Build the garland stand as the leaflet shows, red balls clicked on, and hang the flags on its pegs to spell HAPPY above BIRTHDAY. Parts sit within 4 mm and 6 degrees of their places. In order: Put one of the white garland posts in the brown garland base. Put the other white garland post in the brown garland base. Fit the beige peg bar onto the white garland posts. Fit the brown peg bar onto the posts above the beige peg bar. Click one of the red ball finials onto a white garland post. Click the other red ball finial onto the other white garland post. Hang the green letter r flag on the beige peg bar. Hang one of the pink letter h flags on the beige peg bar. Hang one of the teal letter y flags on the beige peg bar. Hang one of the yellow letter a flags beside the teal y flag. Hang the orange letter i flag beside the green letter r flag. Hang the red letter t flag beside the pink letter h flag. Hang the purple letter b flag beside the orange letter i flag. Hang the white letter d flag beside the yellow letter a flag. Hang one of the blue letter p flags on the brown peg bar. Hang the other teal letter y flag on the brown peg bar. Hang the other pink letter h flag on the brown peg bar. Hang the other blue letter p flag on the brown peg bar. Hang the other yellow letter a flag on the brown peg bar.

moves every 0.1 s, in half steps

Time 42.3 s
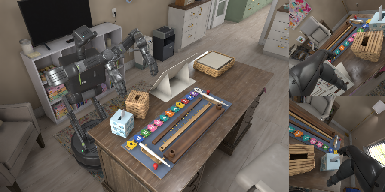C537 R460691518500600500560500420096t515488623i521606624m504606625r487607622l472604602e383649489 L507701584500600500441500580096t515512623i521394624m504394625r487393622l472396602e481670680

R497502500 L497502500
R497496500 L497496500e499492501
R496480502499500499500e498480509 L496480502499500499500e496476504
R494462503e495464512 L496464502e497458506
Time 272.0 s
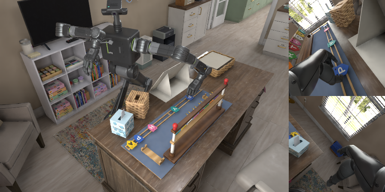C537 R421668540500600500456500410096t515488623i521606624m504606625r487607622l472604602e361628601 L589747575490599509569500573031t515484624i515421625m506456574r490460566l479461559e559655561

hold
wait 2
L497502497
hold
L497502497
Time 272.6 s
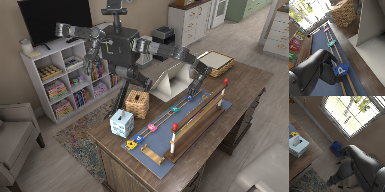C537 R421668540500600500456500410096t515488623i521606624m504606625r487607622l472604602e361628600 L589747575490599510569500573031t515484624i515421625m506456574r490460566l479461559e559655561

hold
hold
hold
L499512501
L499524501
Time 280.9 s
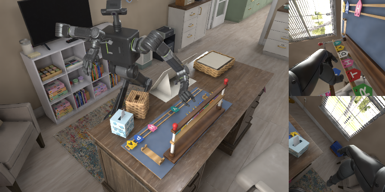C537 R420668540500600501456500410096t515488623i521606624m504606625r487607622l472604602e361628600 L572711506557560444570500572031t515485624i515422625m507456572r490459564l479461558e514624546

L473562559540500542500l500500502
L471560558540498542500m500500501r500500501
L471558558538500541500
L473560559538500541500
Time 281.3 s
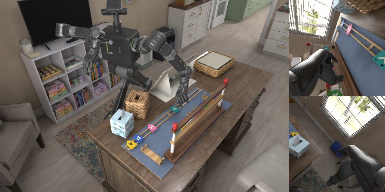C537 R421669540500600501456500410096t515488623i521606624m504606625r487607622l472604602e361628600 L566725519535587465569501572031t515485624i515422625m507456574r490460566l479461559e518626546

L473560556538500541500
L473562556540500539500
L474560555538500538500
L476554549533500535500
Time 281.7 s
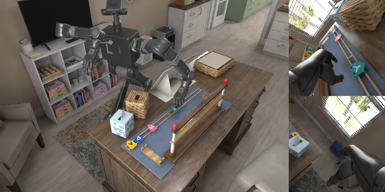C537 R421668540500600501456500410096t515488623i521606624m504606625r487607622l472604602e361628600 L559738532509599492569500572031t515485624i515422625m507456574r490460566l479461559e526634544

L482544540525500529500
L486532530519500520500
L488524522513500515500
L492516514510500509500
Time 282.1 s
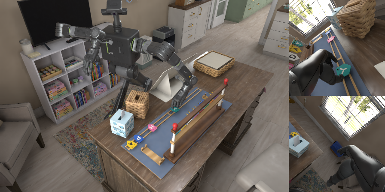C537 R421668540500600501456500410096t515488623i521606624m504606625r487607622l472604602e361628600 L556746539492599507569500572031t515485624i515422625m507456574r490460566l479461559e531642544

hold
hold
hold
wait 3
L499502499
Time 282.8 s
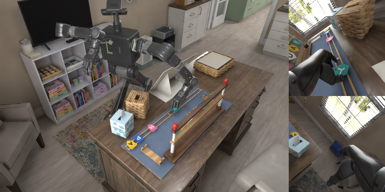C537 R420668540500600501456500410096t515488623i521606624m504606625r487607622l472604602e361628600 L555747540490599510569500572031t515485624i515422625m507456574r490460566l479461559e532643544

hold
hold
hold
L500512503
L500524503
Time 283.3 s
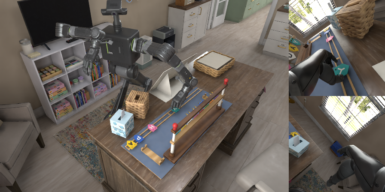C537 R420668540500600501456500410096t515488623i521606624m504606625r487607622l472604602e361628600 L555748539490599510569500572031t515485624i515422625m507456574r490460566l479461559e532643544

L500530503
L500526503
L499522501
L499518501
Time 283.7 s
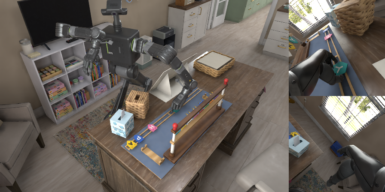C537 R421668540500600501456500410096t515488623i521606624m504606625r487607622l472604602e361628600 L555753539490599510569500572031t515485624i515422625m507456574r490460566l479461559e535647544

hold
L499504501
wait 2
Lt500495500i500505500
hold
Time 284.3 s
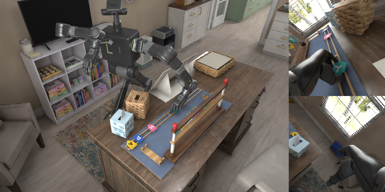C537 R420668540500600501456500410096t515488623i521606624m504606625r487607622l472604602e361628600 L555754539490599510569500572029t515484624i515423625m507456574r490460566l479461559e535647544

Li500505500
Lt500498500
Lt500494499i501508499m500500498r500500498l500500499
Lt500489499i501512498m500500497r500500497l501500497
L499492501t500488498m500500497
L497474500499500499500t501487498i502512498m500500497r500500497l501499497
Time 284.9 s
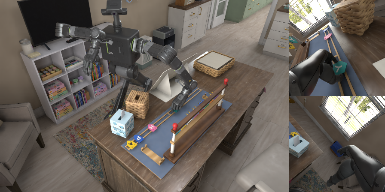C537 R421668540500600501456500410096t515488623i521606624m504606625r487607622l472604602e361628600 L555753539490599510569500572026t515482624i515426625m507456571r490460563l479460557e535647544

L498452487493500493500m500500497r500500497
L497434468484500485500m500500497l500500498
L495430444476500475500m500500497r500500497l500500498
L494434424469500466500
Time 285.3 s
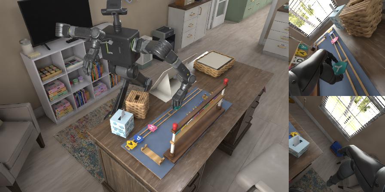C537 R420668540500600501456500410096t515488623i521606624m504606625r487607622l472604602e361628600 L555739530503600497569500572026t515481624i516426626m507456567r490460559l479460554e526636544

L494436410463500460500m500500497r500499497l500499498
L493438407462498459500
L495440408462498459500m500500497l500499498
L495440408462500459500m500499498r499499499
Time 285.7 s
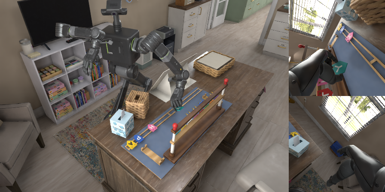C537 R420669540500600501456500410096t515488623i521606624m504606625r487607622l472604602e361628600 L555726509532590470569500573026t515481624i516425626m507456564r490459557l478459552e512625545

L495442408462500459500
L496444410462500459500
L496444410462500459500t502488498r500499499
L496446410462500459500
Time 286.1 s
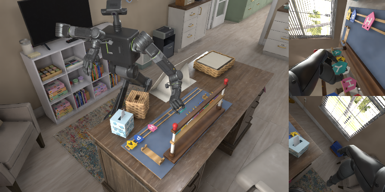C537 R420669540500600501456500410096t515488623i521606624m504606625r487607622l472604602e361628600 L556712488555565448569500573026t516481624i516425626m507455563r490458556l478458551e498624544

L497454424467500465500
L497462438472500471500
L498472455478500480500
L499480469484500485500e487512496
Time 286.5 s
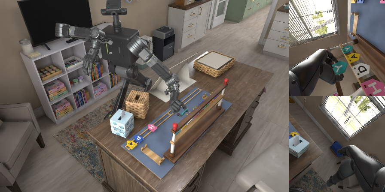C537 R420669540500600501456500410096t515488623i521606624m504606625r487607622l472604602e361628600 L556704475565544438568500573026t516481624i516425626m507455563r490458556l478458551e489630541

L499488480491500489500
hold
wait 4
L499500504
hold
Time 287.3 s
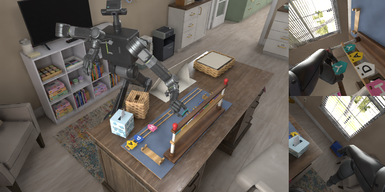C537 R420669540500600501456500410096t515488623i521606624m504606625r487607622l472604602e361628600 L556703473567540437568500573026t516481624i516425626m507455563r490458556l478458551e488632541

hold
hold
L501500501497502500500
L504500498
L507500498
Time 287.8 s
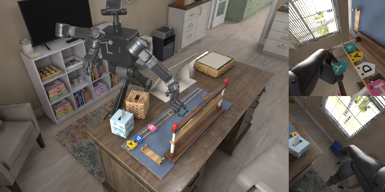C537 R420669540500600501456500410096t515488623i521606624m504606625r487607622l472604602e361628600 L556703473566539436569501572026t516481624i516425626m507455563r490458556l478458551e489632541

L506500497
L503502497
L503502497
L504500498
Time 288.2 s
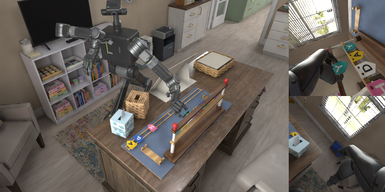C537 R420669540500600501456500410096t515488623i521606624m504606625r487607622l472604602e361628600 L557703472566539436569501572026t516481624i516425626m507455563r490458556l478458551e490633540

L504500498
L503502500
L503502500
hold
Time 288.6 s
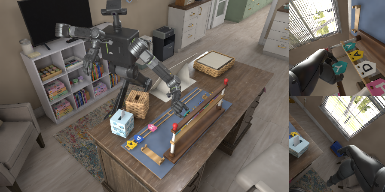C537 R420669540500600501456500410096t515488623i521606624m504606625r487607622l472604602e361628600 L558703471566539436569501572026t516481624i516425626m507455563r490458556l478458551e490633540

hold
hold
L503502497
L507502493
L510502493
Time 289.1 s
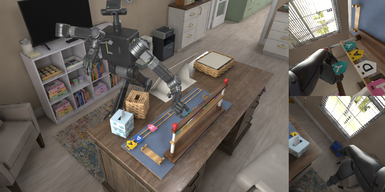C537 R420668540500600501456500410096t515488623i521606624m504606625r487607622l472604602e361628600 L559704470566540436569501572026t516481624i516425626m507455563r490458556l478458551e491634540

L508502494
L508504494
L507504495
hold
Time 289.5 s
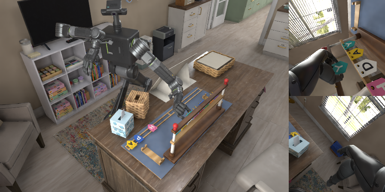C537 R420669540500600501456500410096t515488623i521606624m504606625r487607622l472604602e361628600 L561704468566539436569501572026t516481624i516425626m507455563r490458556l478458551e493635539

L500500503501500499500
hold
L499500501
Lt501491499i500509499
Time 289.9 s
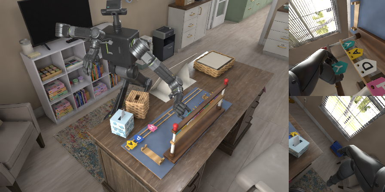C537 R420669540500600501456500410096t515488623i521606624m504606625r487607622l472604602e361628600 L561704468567539437569500572026t516481624i516425626m507455563r490458556l478458551e493635539

Lt500497500i500503500
Lt500501500i500499500
Lt500501500i501499500
Lt500502500i500498500
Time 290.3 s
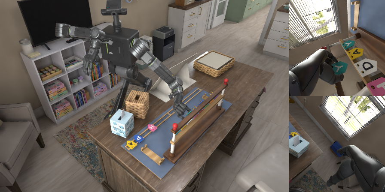C537 R420669540500600501456500410096t515488623i521606624m504606625r487607622l472604602e361628600 L561704468567540437569500572028t516483625i515424626m507455563r490458556l478458551e493635539

Lt500502500i500498500
hold
Lm500501503r500501502l500501501
L497500506m500501507r500501504l501503503
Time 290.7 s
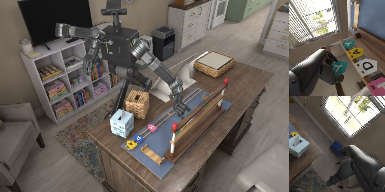C537 R420669540500600501456500410096t515488623i521606624m504606625r487607622l472604602e361628600 L561704468567540437569500572031t516485624i516422626m507456564r490458556l478459551e493635539

L485500516t499500500m500502507l500502505
L470500527500500503500m500500506r500501506l500501503e483476512
L452512537510500512500m500500504l500500502
L438526544521500522500m500499503r500501505l501500502
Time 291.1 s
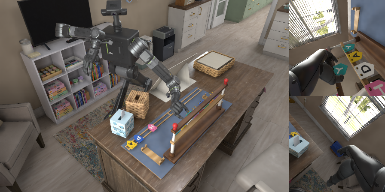C537 R420669540500600501456500410096t515488623i521606624m504606625r487607622l472604602e361628600 L556705473565544438569500572031t515485624i516422626m507457572r490460563l478461556e490632541

L434542539530500530500r500500502
L436554531536500538500r500500502l500500502
L439560528538500541500l500500502
L440560526538500541500e546466515
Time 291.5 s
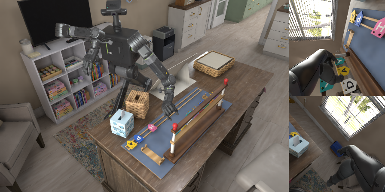C537 R420668540500600501456500410096t515488623i521606624m504606625r487607622l472604602e362628600 L541717480550572452569500572031t515485624i516422626m507456574r490460566l478461558e490625544

L440558526538500541500e553476511
L437558527540500542500e535498500
L437560527540502542500e499530483
L439562525538500541500e475556471
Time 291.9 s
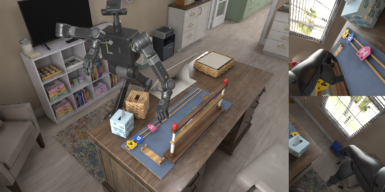C537 R421669540500600501456500410096t515488623i521606624m504606625r487607622l472604602e361628600 L528730486526593475570500572031t515485624i516422626m507456574r490460566l479461559e496626543

L442562525537500540500e470566470
L444558525534500537500e476570473
L456546522528500531500e482564478
L465538517522500526500e487552485
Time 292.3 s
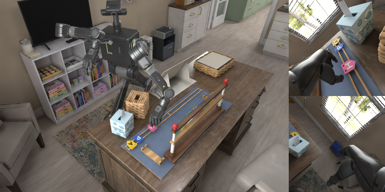C537 R420669540500600501456500410096t515488623i521606624m504606625r487607622l472604602e361628600 L516742492501600500570500572031t515485624i516422626m507456574r490460566l479461559e491641537

L475528512515498519500e495536490
L482520511512498514500e495528493
L489510506
hold
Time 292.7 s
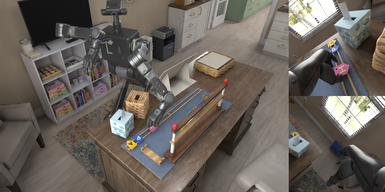C537 R420669540500600501456500410096t515488623i521606624m504606625r487607622l472604602e361628600 L511747494490599510569500572031t515485624i516422626m507456574r490460566l479461559e489648535

hold
hold
hold
L500514503
L500526503e496522496
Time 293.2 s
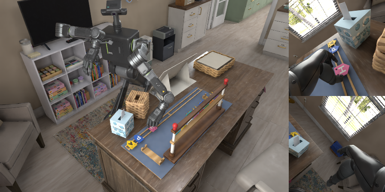C537 R420668540500600501456500410096t515488623i521606624m504606625r487607622l472604602e361628600 L511747494490599509569500572031t515485624i516422626m507456574r490460566l479461559e490649535

L500530503e494530495
L499526501e490528496
L499520501e491522498
L497518503e491522498
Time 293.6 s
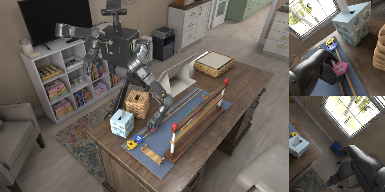C537 R420669540500600501456500410096t515488623i521606624m504606625r487607622l472604602e361628600 L511753494490599509569500572031t515485624i516422626m507456574r490460566l479461559e488656534

L499510501500500500500e496512499
hold
hold
hold
Lt500497500i500504500
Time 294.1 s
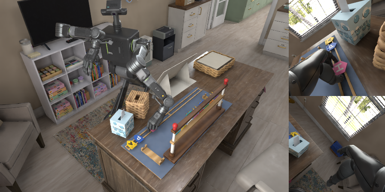C537 R420669540500600501456500410096t515488623i521606624m504606625r487607622l472604602e361628600 L511754494490599510569500572031t515485624i516422626m507456574r490460566l479461559e487658534

Lt500495500i500506500
Lt500495500
Lt500498499i500503499
Lt500494499i500507498m500500499r500500499
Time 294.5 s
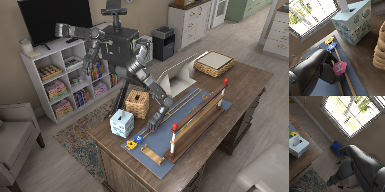C537 R420669540500600501456500410096t515488623i521606624m504606625r487607622l472604602e361628600 L511754494490599510569500572028t515483624i515425626m507456574r490460566l479461559e487658534

Lt501490499i501511498m500500497r500500497l501500497
L500496503t501488498i501512498
L502480504t501487498m500500497r500500497
L506460505497500497500m500500497r500500497l501500498
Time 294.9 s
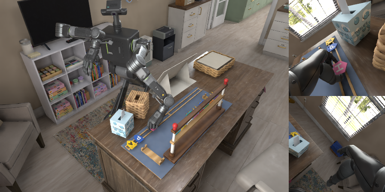C537 R420669540500600501456500410096t515488623i521606624m504606625r487607622l472604602e361628600 L512752494490599509569500572026t515482624i515426625m507456571r490460563l479461556e487657534

L530442514490500491500m500500497r500500497l501499498
L559434525482500481500m500500497r500500497l500500498
L585436532473500473500t500488498m500500497r500500497l500500498
L599444537470502467500
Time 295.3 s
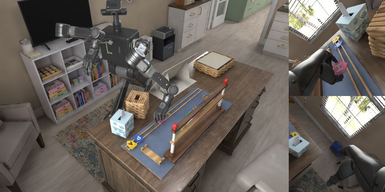C537 R420668540500600501456500410096t515488623i521606624m504606625r487607622l472604602e361628600 L526738498505600494569501572026t515482624i515426625m507456566r490460559l479461553e486646536

L606448538469500466500m500500497r500499498l500499498
L608450540467500465500
L605450540467500465500
L608452540467500465500m500499498r499499499l500499499
